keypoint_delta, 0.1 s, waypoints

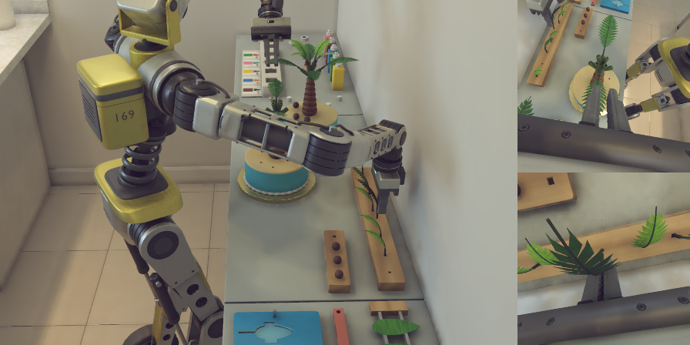R 296 922 1279, 0 100 0, -1 0 100, 3. L 29 673 1623, 2 71 -70, -100 2 -1, 11. Base. Camera 1001, -1 54 84, 100 1 0

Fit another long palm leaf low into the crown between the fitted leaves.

R493485506500499493500499502 L500500500500500501500500501 B500500500
